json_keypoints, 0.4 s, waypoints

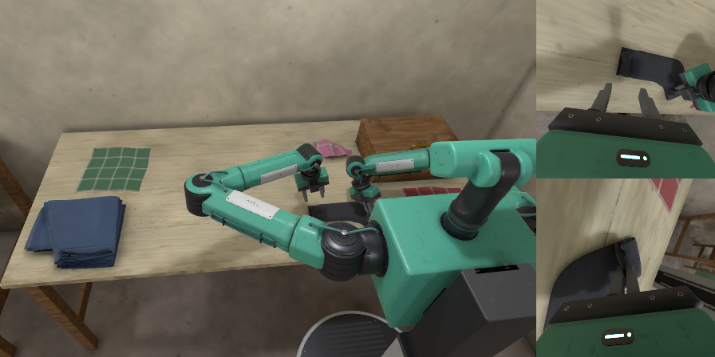R 441 -42 36, -48 -34 -80, -66 -46 59, 5. L 469 196 141, 1 -21 -98, 5 -98 21, 50. Base. Camera -359 505 1169, 67 -11 -74, -13 -99 3
{"right": {"points": [498.8, -0.9, 132.5, 448.9, -36.4, 28.5, 432.3, -47.9, 43.5]}, "left": {"points": [467.7, 221.6, 258.0, 470.5, 161.7, 148.3, 467.0, 230.5, 133.3]}, "base": [0.0, 0.0, 0.000]}

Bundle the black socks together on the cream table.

{"right": {"points": [503.0, 1.6, 127.3, 450.4, -35.9, 25.4, 434.8, -46.7, 40.3]}, "left": {"points": [467.8, 221.7, 257.6, 470.6, 161.9, 147.9, 467.1, 230.6, 132.9]}}
